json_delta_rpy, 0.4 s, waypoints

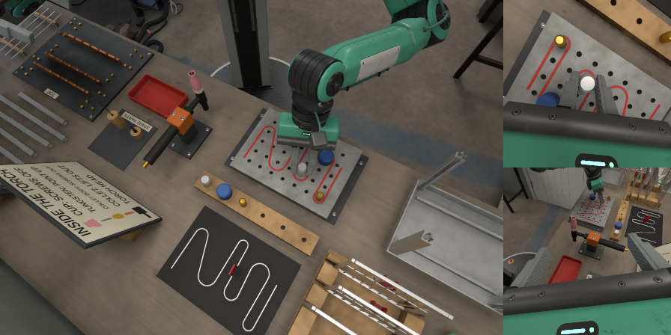R 429 -307 1131, 24 85 -46, 96 -15 22, 110. L 637 132 877, 40 -8 -91, -21 -98 0, 23. Camera 878 67 1454, -39 -7 -92, 3 100 -9

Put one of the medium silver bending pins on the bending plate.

{"right": {"position": {"x": -0.2, "y": 0.0, "z": 0.0}, "rotation": {"roll": -0.1, "pitch": -0.1, "yaw": 0.0}}, "left": {"position": {"x": -0.8, "y": 0.4, "z": -10.8}, "grip": 0.00}}
